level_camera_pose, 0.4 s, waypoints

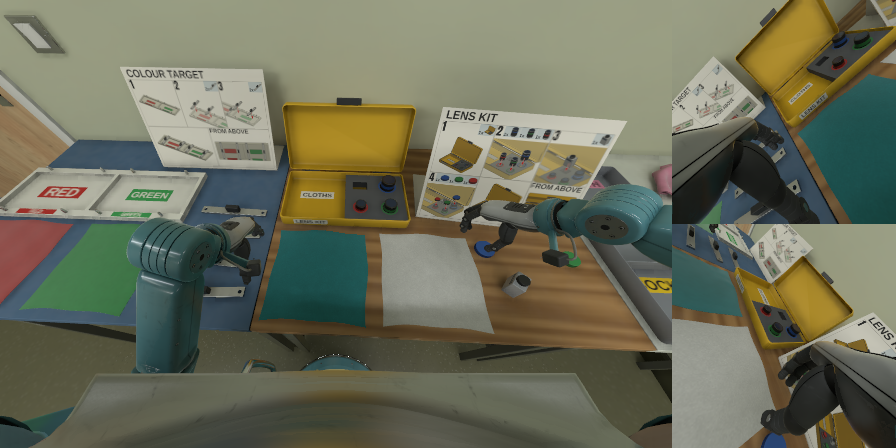R 333 449 278, 0 100 1, -52 -1 85, 48, tips 15 15 124, 21 78 125, 4 78 125. L -185 445 231, 0 100 -4, 0 -4 -100, 96, tips 15 12 123, 21 -106 124, 4 -106 125. Base. Head 0 55. Camera 557, 0 82 57, 100 0 0
R583612319500600501448499585048t500500500i500500500m500500500 L454611308500600496500496400096t500500500i500500500m500500500 B500500500 E500500

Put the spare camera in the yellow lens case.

R608615299500600500429500570049
